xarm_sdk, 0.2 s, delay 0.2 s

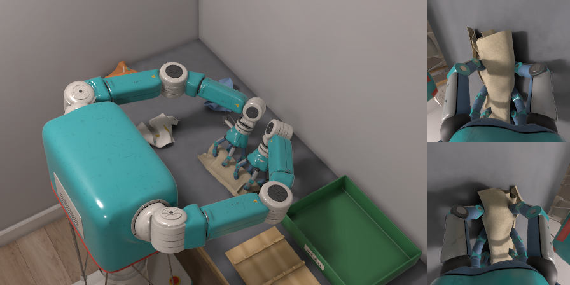R 445 -112 24, -53 0 -85, -60 70 38, 55, tips 0 -33 122, 33 0 123, 0 36 123, -33 0 123. L 439 9 24, -52 -1 -85, 60 71 -38, 53, tips 0 33 122, 35 0 123, 0 -33 123, -35 0 123. Base. Camera -270 -937 1484, 37 53 -76, 83 -55 2
right.set_servo_cartesian([444.8, -111.6, 24.3, 156.0, -21.6, -129.9])
right.set_gripper_position(374)
right.move_thumb(0.0, -33.2, 122.3)
right.move_index(32.6, 0.0, 122.9)
right.move_middle(0.0, 35.6, 123.3)
right.move_ring(-32.6, 0.0, 122.8)
left.set_servo_cartesian([439.4, 9.1, 24.4, -156.0, -21.3, 130.6])
left.set_gripper_position(359)
left.move_thumb(0.0, 33.3, 122.3)
left.move_index(34.8, 0.0, 123.0)
left.move_middle(0.0, -33.4, 122.7)
left.move_ring(-35.0, 0.0, 122.9)
base.move(0.0, 0.0, 0.0)

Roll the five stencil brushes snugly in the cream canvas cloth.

right.set_servo_cartesian([446.5, -111.6, 22.5, 149.0, -26.8, -126.6])
right.set_gripper_position(271)
right.move_thumb(0.0, -28.1, 121.1)
right.move_index(24.2, 0.0, 120.1)
right.move_middle(0.0, 23.4, 120.5)
right.move_ring(-22.9, 0.0, 120.1)
left.set_servo_cartesian([440.2, 9.5, 23.4, -149.7, -26.6, 127.9])
left.set_gripper_position(257)
left.move_thumb(0.0, 27.0, 120.8)
left.move_index(24.3, 0.0, 120.0)
left.move_middle(0.0, -23.3, 120.1)
left.move_ring(-23.8, 0.0, 119.9)
base.move(0.2, 0.0, 0.0)
